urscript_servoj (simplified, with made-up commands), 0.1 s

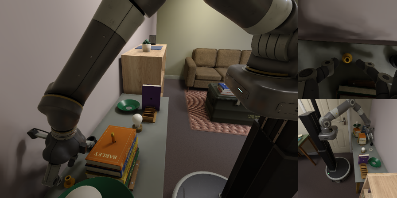R joints -33 63 -11 80 1 28 103, 705 270 73, 26 1 -97, 2 -100 0, 41, tips 0 -33 176, 30 125 157, 0 31 178, -30 124 157. Torso joints 902. Base. Camera 385 532 510, 13 -88 -46, -99 -16 2
servoj([-0.5681, 1.0991, -0.1973, 1.3955, 0.0128, 0.4902, 1.8032])
rq_move(187)
set_thumb([0.000, -0.033, 0.176])
set_index([0.030, 0.125, 0.157])
set_middle([0.000, 0.031, 0.178])
set_ring([-0.030, 0.124, 0.157])
set_torso([0.902])
set_base([0.000, 0.000, 0.0000])

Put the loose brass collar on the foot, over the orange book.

servoj([-0.5704, 1.1150, -0.2006, 1.3872, 0.0194, 0.4841, 1.8127])
rq_move(186)
set_index([0.030, 0.124, 0.157])
set_middle([0.000, 0.032, 0.178])
set_ring([-0.030, 0.125, 0.157])
set_base([0.000, 0.000, -0.0001])
